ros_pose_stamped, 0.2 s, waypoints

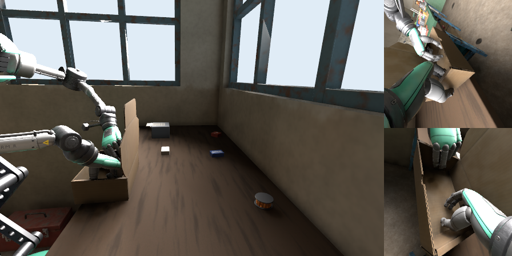R 504 -56 17, -1 -1 -100, 58 81 -1, 30, tips 15 25 124, 24 70 125, 6 70 125, -10 40 66, -21 39 60. L 493 118 32, 39 2 -92, -6 100 0, 6, tips 14 -31 123, 23 -52 124, 5 -52 123, -10 -43 54, -22 -42 51. Base. Camera 726 -611 360, 9 96 -25, 100 -8 2
right_pose: {position: {x: 0.5035, y: -0.0555, z: 0.0174}, orientation: {x: -0.306, y: -0.952, z: 0.005, w: 0.003}}
right_gripper: {position: 0.0303}
right_thumb: {thumb_x: 0.0149, thumb_y: 0.0246, thumb_z: 0.1244}
right_index: {index_x: 0.0237, index_y: 0.0697, index_z: 0.1251}
right_middle: {middle_x: 0.0062, middle_y: 0.0701, middle_z: 0.1250}
right_ring: {ring_x: -0.0099, ring_y: 0.0405, ring_z: 0.0663}
right_little: {little_x: -0.0215, little_y: 0.0393, little_z: 0.0598}
left_pose: {position: {x: 0.4934, y: 0.1177, z: 0.0317}, orientation: {x: -0.028, y: 0.979, z: 0.006, w: 0.201}}
left_gripper: {position: 0.0062}
left_thumb: {thumb_x: 0.0138, thumb_y: -0.0308, thumb_z: 0.1235}
left_index: {index_x: 0.0229, index_y: -0.0518, index_z: 0.1237}
left_middle: {middle_x: 0.0054, middle_y: -0.0523, middle_z: 0.1228}
left_ring: {ring_x: -0.0105, ring_y: -0.0431, ring_z: 0.0537}
left_little: {little_x: -0.0224, little_y: -0.0416, little_z: 0.0506}
base: {forward: 0.0000, left: 0.0000, turn_left: 0.000}

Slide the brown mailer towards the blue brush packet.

right_pose: {position: {x: 0.5036, y: -0.0555, z: 0.0541}, orientation: {x: -0.306, y: -0.952, z: 0.005, w: 0.003}}
right_gripper: {position: 0.0388}
right_thumb: {thumb_x: 0.0149, thumb_y: 0.0176, thumb_z: 0.1244}
right_index: {index_x: 0.0247, index_y: 0.0716, index_z: 0.1251}
right_middle: {middle_x: 0.0072, middle_y: 0.0761, middle_z: 0.1260}
right_ring: {ring_x: -0.0099, ring_y: 0.0408, ring_z: 0.0663}
right_little: {little_x: -0.0213, little_y: 0.0394, little_z: 0.0598}
left_pose: {position: {x: 0.4932, y: 0.1187, z: 0.0233}, orientation: {x: -0.028, y: 0.981, z: 0.006, w: 0.193}}
left_gripper: {position: 0.0001}
left_thumb: {thumb_x: 0.0152, thumb_y: -0.0423, thumb_z: 0.1207}
left_index: {index_x: 0.0222, index_y: -0.0501, index_z: 0.1233}
left_middle: {middle_x: 0.0054, middle_y: -0.0518, middle_z: 0.1226}
left_ring: {ring_x: -0.0107, ring_y: -0.0433, ring_z: 0.0566}
left_little: {little_x: -0.0215, little_y: -0.0418, little_z: 0.0517}
base: {forward: -0.0001, left: 0.0000, turn_left: 0.000}
